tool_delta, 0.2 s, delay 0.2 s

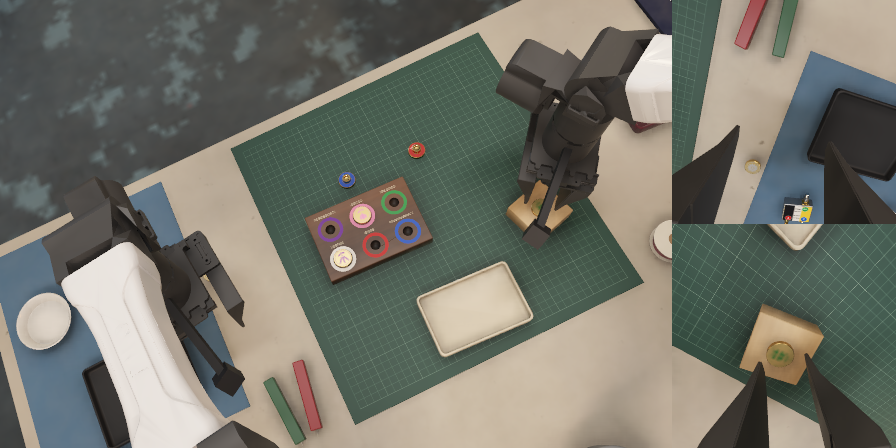R 181 799 293, -3 100 3, -96 -3 26, 36. L -233 745 113, 4 100 -4, -84 1 -54, 75. Camera 853, -11 94 32, 99 11 0

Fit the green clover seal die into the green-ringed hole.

R502497513505502499500
